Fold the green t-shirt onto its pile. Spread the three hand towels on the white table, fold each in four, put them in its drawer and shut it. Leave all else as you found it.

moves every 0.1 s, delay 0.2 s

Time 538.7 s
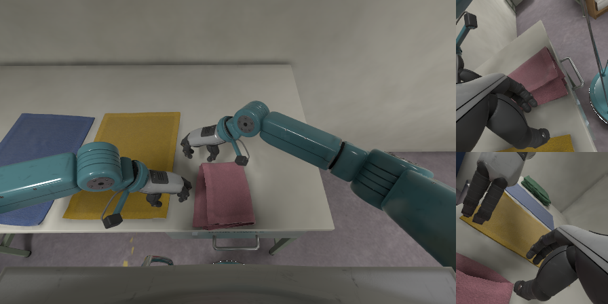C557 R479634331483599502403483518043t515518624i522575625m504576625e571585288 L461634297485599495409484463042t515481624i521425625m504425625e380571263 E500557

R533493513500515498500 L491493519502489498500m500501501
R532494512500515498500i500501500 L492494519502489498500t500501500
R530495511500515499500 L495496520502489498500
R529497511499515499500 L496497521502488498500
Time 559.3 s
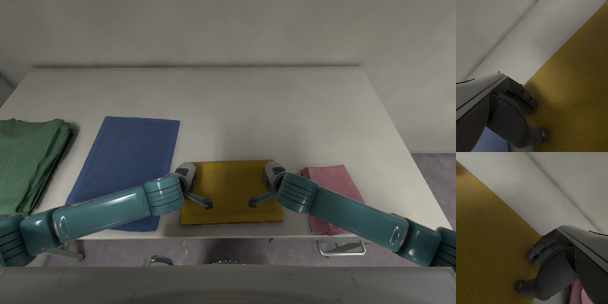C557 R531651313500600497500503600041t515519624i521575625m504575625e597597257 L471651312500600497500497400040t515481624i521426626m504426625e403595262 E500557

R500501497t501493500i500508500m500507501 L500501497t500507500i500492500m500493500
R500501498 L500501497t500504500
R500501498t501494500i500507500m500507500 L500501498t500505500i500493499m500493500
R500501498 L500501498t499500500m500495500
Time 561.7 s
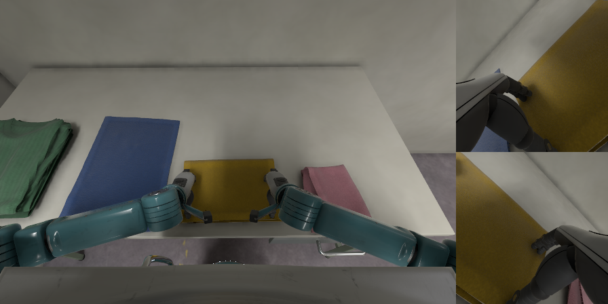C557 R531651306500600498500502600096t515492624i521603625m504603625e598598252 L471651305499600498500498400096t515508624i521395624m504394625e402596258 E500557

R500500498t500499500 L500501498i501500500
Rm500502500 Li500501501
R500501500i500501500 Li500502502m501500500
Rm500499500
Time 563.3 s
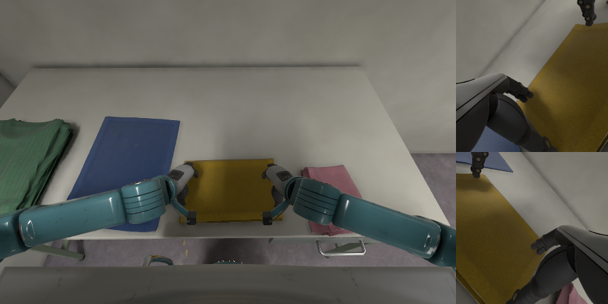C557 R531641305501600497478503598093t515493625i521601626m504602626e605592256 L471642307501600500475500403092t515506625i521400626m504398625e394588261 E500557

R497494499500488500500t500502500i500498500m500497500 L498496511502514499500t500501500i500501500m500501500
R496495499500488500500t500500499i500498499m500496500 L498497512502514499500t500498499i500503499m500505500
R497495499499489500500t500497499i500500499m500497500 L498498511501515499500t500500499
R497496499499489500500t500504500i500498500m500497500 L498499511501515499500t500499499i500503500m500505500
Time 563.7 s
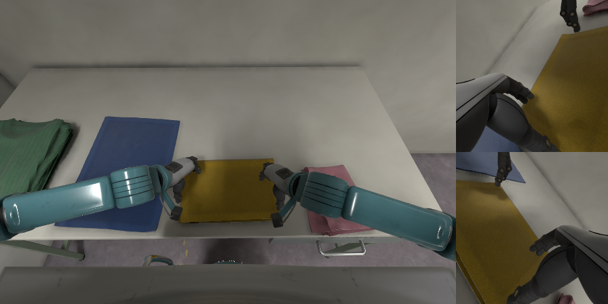C557 R530638305501600497462503593081t515501626i521595627m504598625e607589258 L470640311502600502455502411086t515503626i521403626m504401625e390583263 E500557

R496497499499489500500t500499500i500500499m500499500 L498499511501514499500t500497499i500504500m500504500
R497498499499489500500t500502500i500497500m500496500 L498498511501514500500t500496500i500506500m500505500
R497498499499489500500t500501499m500497500 L498499510501515500500t500495500
R497498499499489500500i500496500m500496500e503491509 L498500510501514499500t500494500i500504500m500504500e497483513
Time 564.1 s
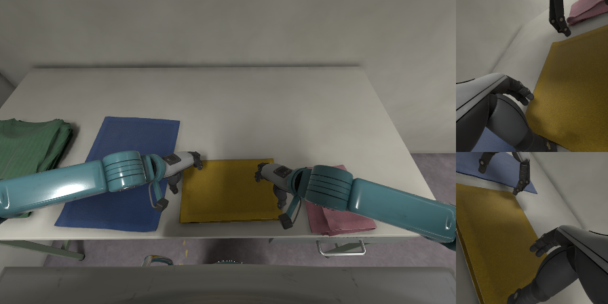C557 R528636304502600496447504585080t515500625i521594626m504595625e609586260 L470639316503600503437504423080t515502624i521406625m504407625e387577267 E500557

R496498499499489499500t500502500 L498501509501513498500
R496498499500489499500t500504500i500497500m500496500 L498502510500513499500t500495500i500503500m500504500
R495499499500489500500t500509501i500496501 L498503510500514499500t500495500i500505500m500502500
R495499500499490500500t500500499i500499500m500499500 L498504510500514499500t500499500i500502500
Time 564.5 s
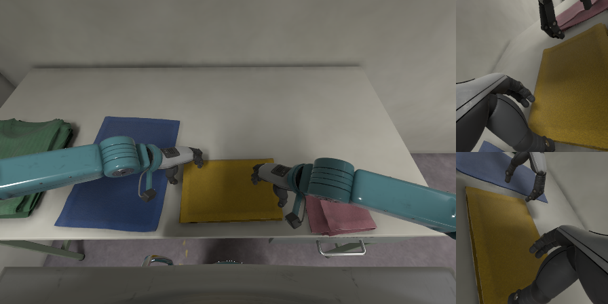C557 R527636304503600496436505577075t515501624i521591626m504592625e610582264 L469639320505600504424506436069t515496624i521412625m504411625e386571272 E500557

R495499499499490500500t500499500i500501500 L497505510501513499500t500496500i500503500m500502500
R495499499500489500500t500506500i500496500m500497500 L498506510501513499500t501489500i500507500m500505500
R495500499500489499500t500501500i500500499m500498500 L498506510500513499500t500497500i500503500m500504500
R495499500499490499500t500503500i500497500m500495500 L498506510500513499500t500494500i500505500m500503500
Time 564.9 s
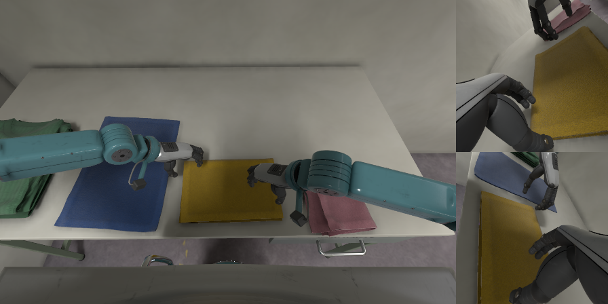C557 R525635303505600496424506564069t515504624i521589626m504589625e610581266 L468641325507600503411508454062t515491624i521416625m504414625e388565278 E500557

R495499499499490499500i500500499m500499500 L498506509501513499500t500501500i501500500
R495499499500490500500t500509499i500494500m500497499 L498505508501513499500t500499500i500501500
R496500499500490500500t500503500i500496500m500497500 L499504507500514499500t500493499i500505499m500503499
R497499500499489500500t500504500i500495500m500495500 L499504506500514499500t500498500i500503500m500505500
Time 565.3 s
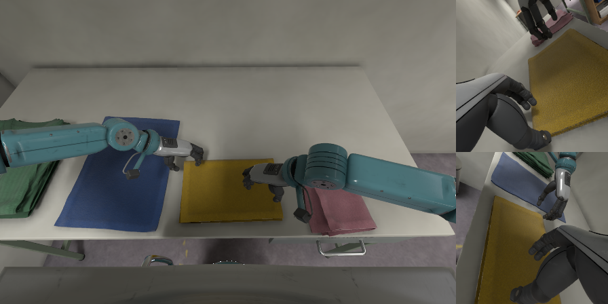C557 R523635303507600496415508551063t515508625i521586625m504585626e609579270 L467644329509600502405509472050t515485624i521421625m504418625e392565282 E500557

R497499500499489499500t500506500i500495500 L499504505501513498500t500494500i500504500m500503500
R498500500500491499500t500501500i500499500m500499500 L499503504501511499500t500502500i500499500
R499500499m500499500 Li500499500m500501500
Ri500501500
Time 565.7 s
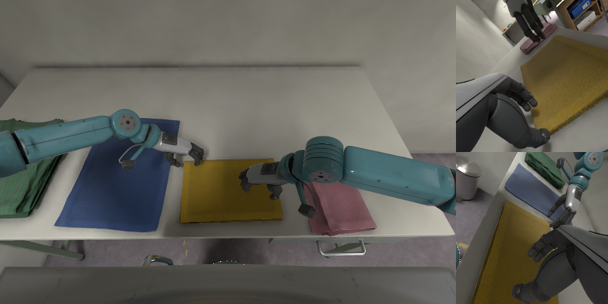C557 R521634303508600497408509537052t515514624i521580625m504581625e608577273 L467645331511599501401511491043t515481624i521424625m504422625e396569283 E500557

hold
hold
L500503500
L500506500
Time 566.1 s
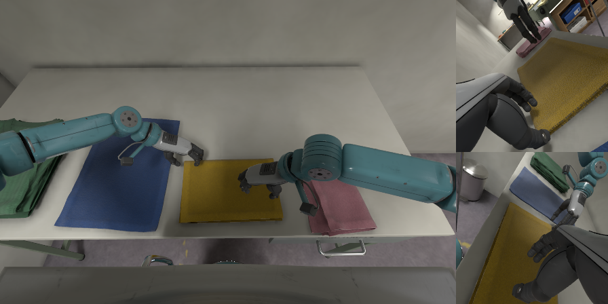C557 R521634303508600497406509534052t515513624i521580625m504580625e608577273 L467646332511599500401511496045t515483624i521424625m504423625e397570284 E500557

L500508500
L500510500
L500511500
L500510500
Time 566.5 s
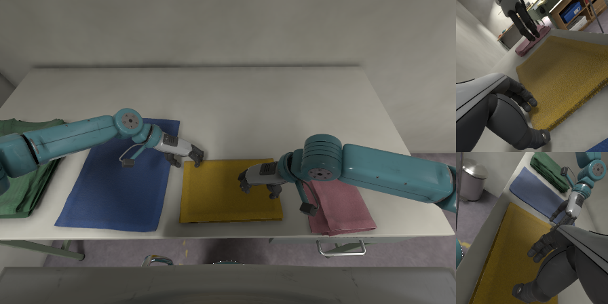C557 R521634303508600497406509534052t515513624i521580625m504580625e608577273 L466648332511599500401511496045t515483624i521424625m504423625e398571283 E500557

L500508500
L500507500
hold
hold
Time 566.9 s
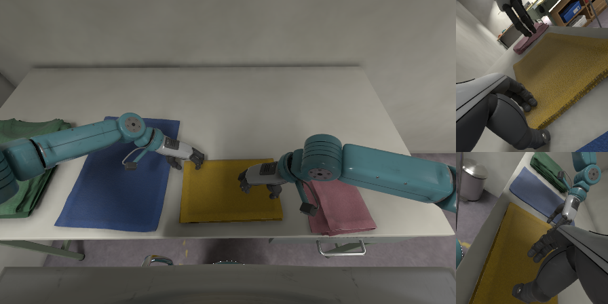C557 R521634303508600497406509534052t515513624i521580625m504580625e608577273 L467652332512599500401512496045t515483624i521424625m504423625e400574283 E500557

L500503499m500501500
hold
L500503499500500499500t499498500i500502500m500503500
Lt500497500m500501500
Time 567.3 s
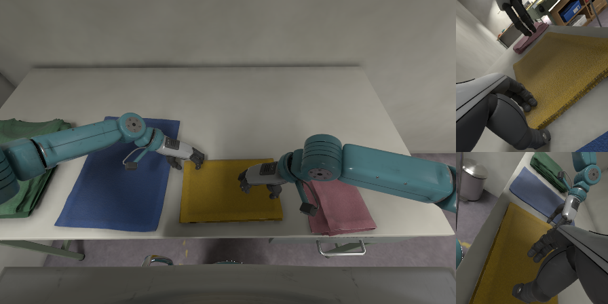C557 R521635303508600497406509534052t515513624i521580625m504580625e608577273 L467652332511599501401511496045t516483624i521424625m504423625e400574283 E500557

L501503499500500498500t500490499i500506499m500503499
Lt501479496i500512498m500506498
L502503499500500497500t501477495i499513497m500507498
L503502500t502473492i499518496m500510498
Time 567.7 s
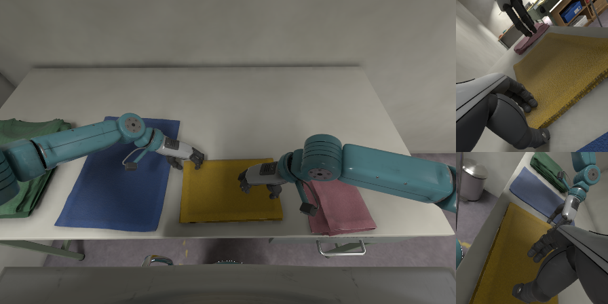C557 R521634303508600497406509534052t515513624i521580625m504580625e608577273 L467652332513599501401513496037t515479624i521427625m504426625e400574283 E500557

L502501500500500498500t502481493i499515496m500509498
L501500500500500498500t501487496i500512497m500508499
L501501500500500498500t501490497m500506500
L502501500500500498500t501491497i500511497
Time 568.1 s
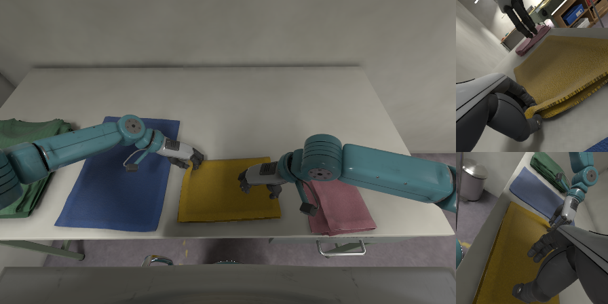C557 R521634303508600497406509534052t515513624i521580625m504580625e608577273 L468652332516599501401516496006t517458619i520438623m504436622e401576282 E500557

Lt500492498i500510498
L502501500500500499500t500494499i500509498m500504500
L502501500500500498500t500493498
L502501500500500498500t500493498i499509497m500504499
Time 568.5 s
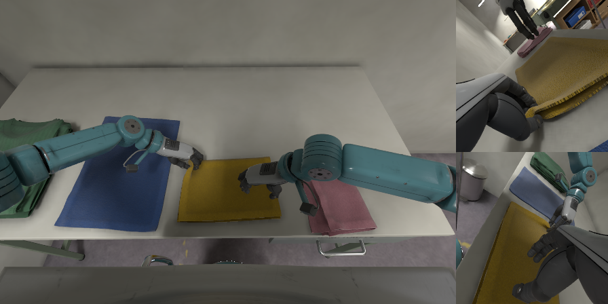C557 R521634303508600497406509534052t515513624i521580625m504580625e608577273 L468652332518598501402518496005t517459621i521439624m504439623e401577282 E500557

L502501500500500498500t500491497i499511497m500505499
Lt501488496i499512496m500505498
L501501500500501498500t501484494i500515495m500507498
L502501500t502480491i499518493m500508497
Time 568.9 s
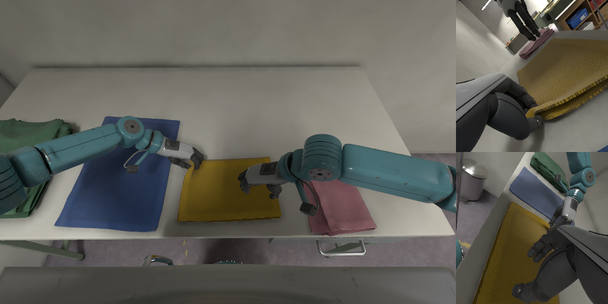C557 R521634303508600497406509534052t515513624i521580625m504580625e608577273 L469652332521598501402521496005t516459621i521439625m504440624e401578281 E500557

L502501500500500498500t502479490i499519492
L502501500t502478490i499520492m501509497e500499501
L501501500500500498500e501499501
L501501500t503477489m501509496
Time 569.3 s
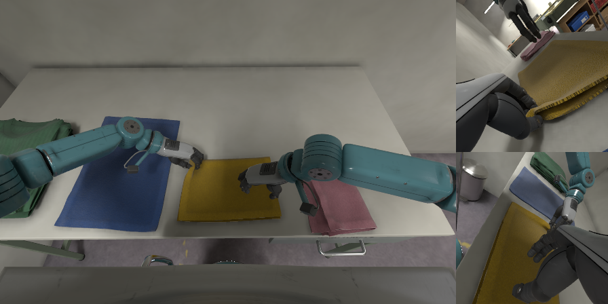C557 R521634303508600497406509534052t515513624i521580625m504580625e608577273 L470652332524597501403524496003t516459622i520440625m504442624e402579281 E500557

L501501499500500499500i500521491m500509496
L502501499500500499500t502476489
hold
Lm500510496
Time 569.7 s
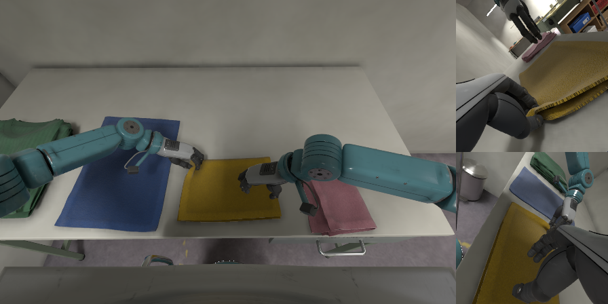C557 R521635303508600497406509534052t515513624i521580625m504580625e608577273 L471652332526597501403526496002t517459622i524441625m505442624e402579281 E500557

Lt502476488i494519492
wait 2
Lt503475488
Lm501511495
hold
Li493518492
R499500500
R494500500499497500500 L500500500500500501500
R488501500499495500500 L500499500500500502500
R483501500500494500500 L499498500500500503500i494519491
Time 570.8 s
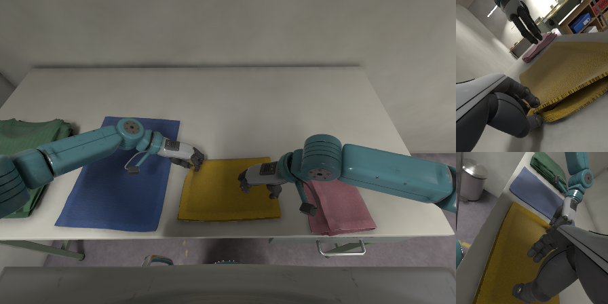C557 R521635303508600497406509534052t515513624i521580625m504580625e607577273 L471652332527596501404527496000t516458622i526444625m504443625e402579281 E500557

R480501499500494500500 L499496500499500503500
R478501499500494499500 L500495500499500503500
R477501500500493499500 L501494501500500503500
R476501500500493500500 L500494500500500503500
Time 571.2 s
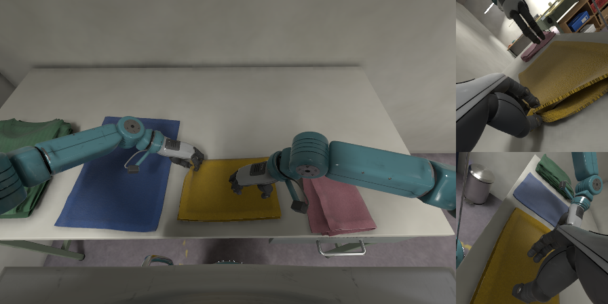C557 R514635302509600497404509526052t515513624i521580625m504580625e602579277 L471651332523597501403523496000t516458622i526444625m504443625e401577282 E500557

R477501499500494500500 L500494500500500503500
R478500499500494500500 L501495500500500503500t503474487
R480500500500494500500 L501496500500500503500
R484501500500494500500 L500496500500500503500
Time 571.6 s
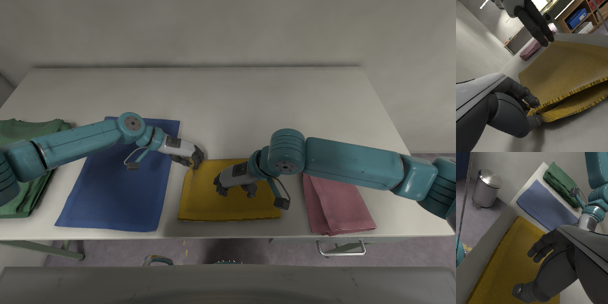C557 R506635302510600498402510517052t515513624i521580625m504580625e593581282 L470649332520598501402520496000t516458622i525444625m504443625e400574283 E500557

R489501499500494500500 L500497500500500503500
R494500499
hold
hold
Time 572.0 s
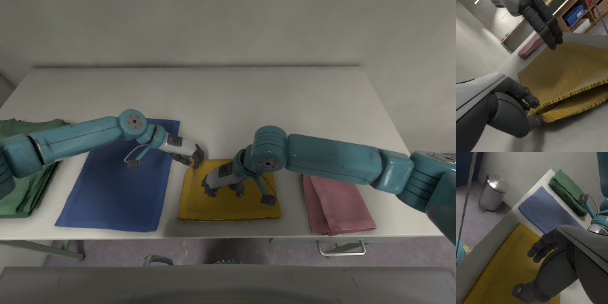C557 R498636302510599499401510508052t515513624i521580625m504580625e586581286 L470647332515599501401515496000t515458622i525444625m504443625e400572284 E500557

hold
R489501499500499500500
R476503498500498500500t500501500
R467504497500497499500e468502510
R463504497500497499500
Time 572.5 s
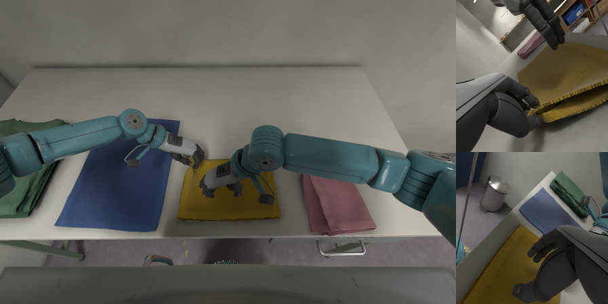C557 R496636302510599499401510506052t515513624i521580625m504580625e584582286 L470647332514599501401514496000t515458622i525444625m504443625e400572284 E500557

R461505497500497500500i500499500
R463506496
R469508496501498500500
R475510497501498500500
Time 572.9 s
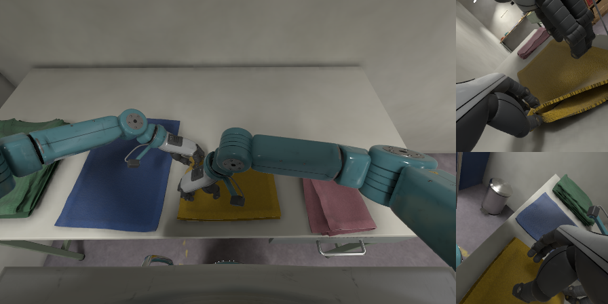C557 R481638301511599499401511502051t515514624i521580625m504580625e569583290 L471647332514599501401514496000t515458622i525444625m504443625e400572284 E500557

R482515497
R488519498
R494519499
R498516500
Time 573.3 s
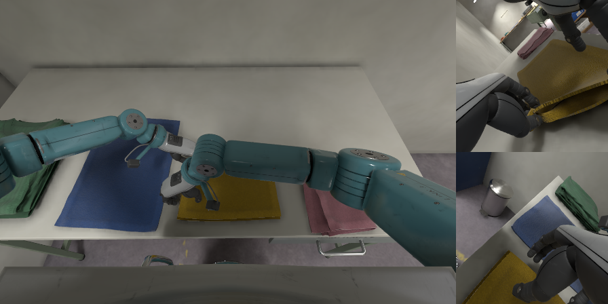C557 R470641299512599500401512500051t515514624i521579625m504580625e558585289 L471647332514599501401514496000t515458622i525444625m504443625e400572284 E500557

R500514500
R500512500
R500510500
R500507500
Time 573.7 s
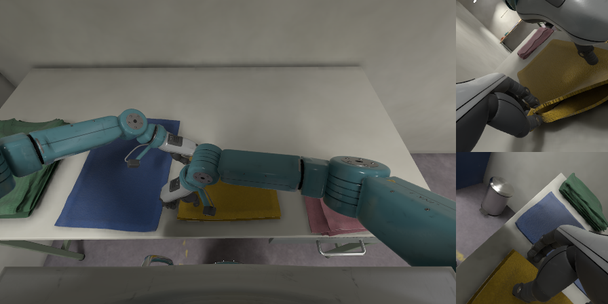C557 R468649299511599500401511500051t515514624i521579625m504580625e555587287 L471647332514599501401514496000t515458622i525444625m504443625e400572284 E500557

R500504500
hold
Ri500501500
hold
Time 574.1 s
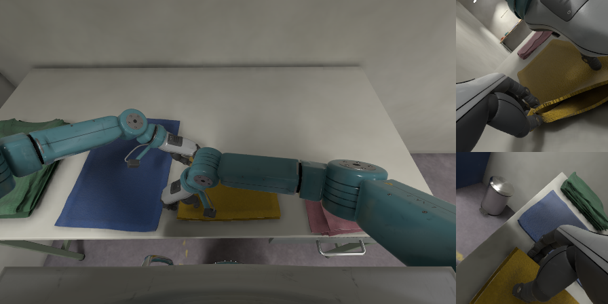C557 R468652299511599500401511500050t515514624i521579625m504579625e555588286 L471647332514599501401514496000t515458622i525444625m504443625e400572284 E500557

Rt500503500i500499500m500498500
R502503500t500504499i500498500m500499500
R503503500500500498500t501511499i500494500m500497500
R503503500500500497500t501520497i500487499m500494499
R504503500500500497500t502527494i500481497m500490498
R504502500500500497500t502525493i500482496m500489498
Rt501514496m500491499
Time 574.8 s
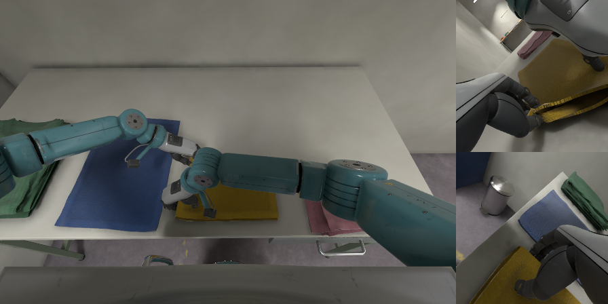C557 R468652299512599500401512500036t516523624i521573625m504576625e555588286 L471647332514599501401514496000t515458622i525444625m504443625e400572284 E500557

R501500500500500498500t500503500i500496500
R502500500500500498500t500499501i500498500m500498501
R502500500500500498500t500496502i500500501m500500501
R502501500500500498500t499492502i500503501m500501501
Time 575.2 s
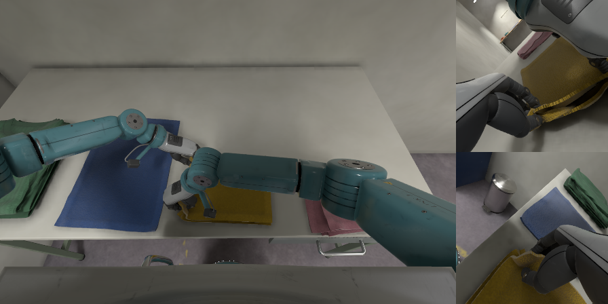C557 R469653299515599500401515500008t516540620i521561623m504565623e554588286 L471647332514599501401514496000t515458622i525444625m504443625e400572284 E500557

R502501500t499489503i500505502m500502501
R502501500500500498500t499492502i500503501m500500501
R502501500t500496502i500503501m500501501
R502501500499500498500t500504500i500499500m500499500
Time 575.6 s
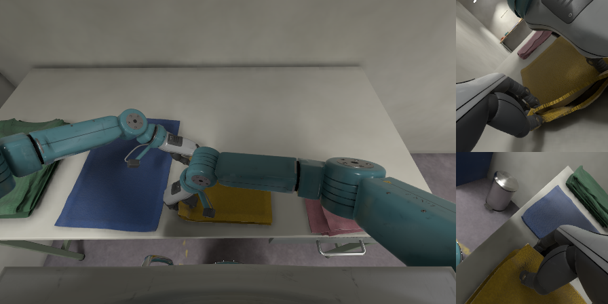C557 R470652299517599500401517500016t516533623i521563624m504565624e554587286 L471647332514599501401514496000t515458622i525444625m504443625e400572284 E500557

R503502500500500498500t501513497i500494499m500497499
R503502500500500498500t502521493i499488496m500493497
R503501500500500498500t503526489i499483494m500491497
R502500500500500498500t503522490i499485494m500492497
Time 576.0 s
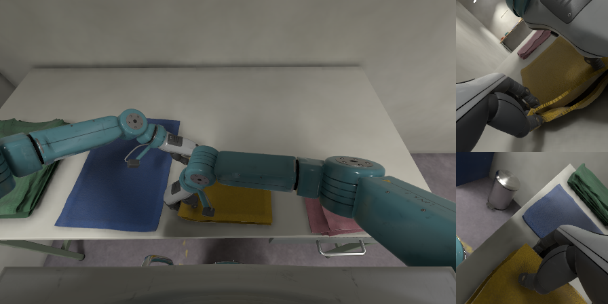C557 R471652299520598500402520499014t515534623i521562625m504565625e554587287 L471647332514599501401514496000t515458622i525444625m504443625e400572284 E500557

R502500500500500498500t503522490i500485494m500493498
R502501500500500498500t503523490i500484494m500493498
R502501500500500498500t503523489m500492497
Rt503524489i498483493m500491497
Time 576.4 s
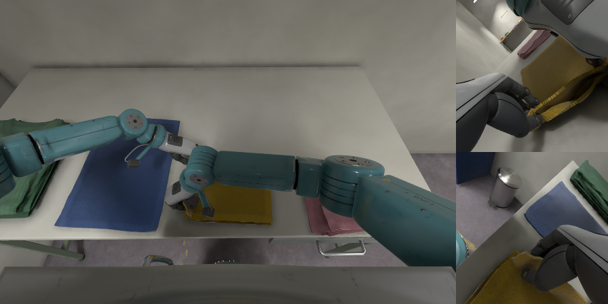C557 R472652299522597500403522500005t516540622i521559624m504561624e553587287 L471647332514599501401514496000t515458622i525444625m504443625e400572284 E500557

R502500500500500498500i498482493
Rm501491497
R501501500500500499500t503525488m501491496
R500501500t503526487i498482492m501490496
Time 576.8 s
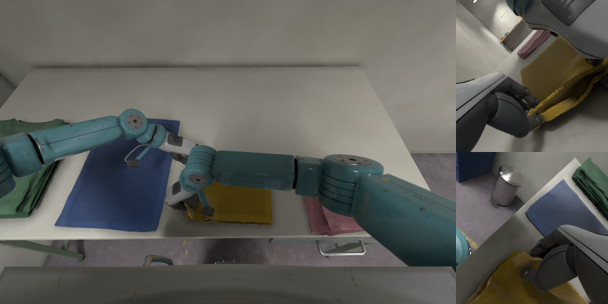C557 R473652299525597500403525500004t516540622i521558624m504560624e553586287 L471647332514599501401514496000t515458622i525444625m504443625e400572284 E500557

hold
hold
hold
hold
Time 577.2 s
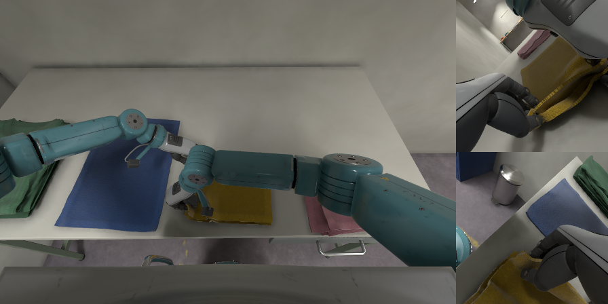C557 R473652299526597500403526500004t515540622i519558624m504559624e552586287 L471647332514599501401514496000t515458622i525444625m504443625e400572284 E500557

Ri502481492
hold
hold
Rt501527487
hold
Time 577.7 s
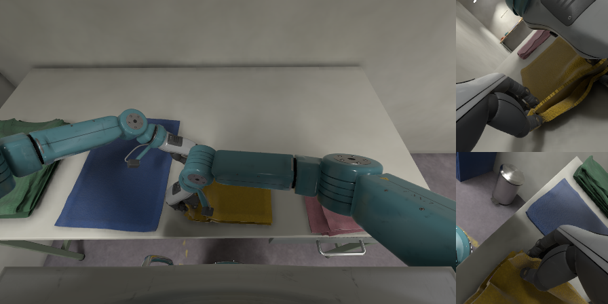C557 R473652299526597500403526500004t517539623i523558624m504559625e552586287 L471647332514599501401514496000t515458622i525444625m504443625e400572284 E500557

Ri494483493
R500500500
R501495500500500502500i496482492 L501496500500501501500
R502488500500500504500t503528487m500491496 L502492500500501502500
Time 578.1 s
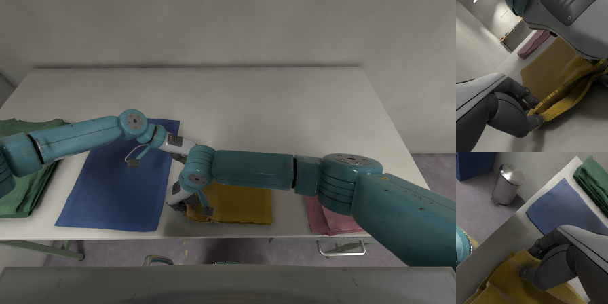C557 R473652299526597500403526500004t517539623i522557625m504558624e552586287 L471647332514599501401514496000t515458622i525444625m504443625e400572284 E500557

R503483500500500505500 L503489500500502503500
R504480500500500505500i495482492 L503488500500502503500
R504478500500500505500m501490496e516494506 L505486500499502503500
R505478500500500506500i495481491 L507484501499501503500
